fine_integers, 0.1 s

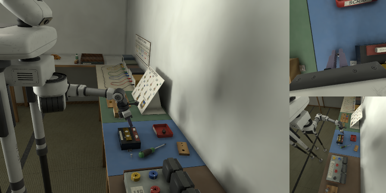R 618 309 28, 35 6 -93, 19 -98 0, 10. Base. Camera 491 -907 709, 16 92 -37, 99 -14 7
61756,30934,2791,-30466,-2900,-5600,958,0,0,0

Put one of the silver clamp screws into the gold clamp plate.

61756,30934,3291,-30467,-2900,-5602,45,-5,0,0
